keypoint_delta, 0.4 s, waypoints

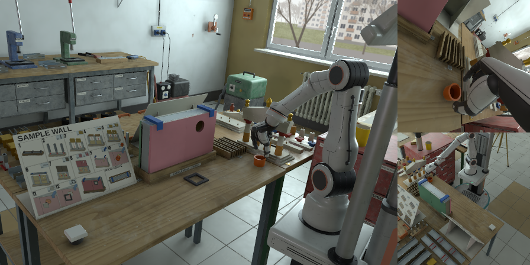R 376 677 1553, 23 97 12, -36 -3 93, 49, tips 22 18 177, 22 115 178, 9 62 105, -14 57 94, -31 56 85. Base. Camera 759, 3 36 93, 100 -9 0

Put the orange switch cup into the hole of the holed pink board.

R499534500502499495498499503t500500500i500500500m500500500r500500500l501500501 B500500500
